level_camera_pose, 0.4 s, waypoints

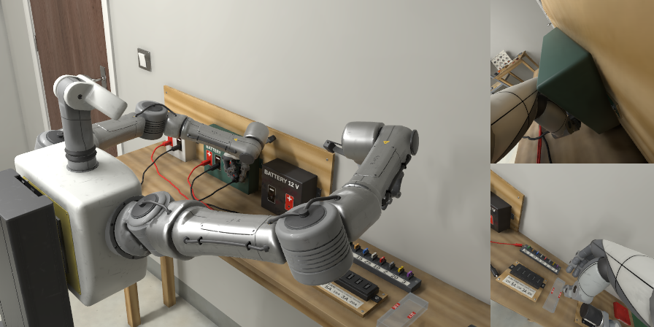R 309 660 1087, 0 100 0, 72 0 69, 25, tips 15 30 134, 26 71 135, 7 71 135, -11 44 71. L -18 930 1718, 4 100 4, 72 0 -69, 15, tips 16 -34 133, 25 -66 136, 8 -66 135, -11 -46 60. Base. Camera 1859, 0 45 89, 100 -1 0
R577665522500600500572500569025t500500500i500500500m500500500r500500500 L496733679504600504572500431015t500500500i500500500m500500500r500500500 B500500500

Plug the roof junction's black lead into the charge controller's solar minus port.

Rt500499500i500500501 L495728678504600504572500430029t499507501i501494500m499494500r500502509
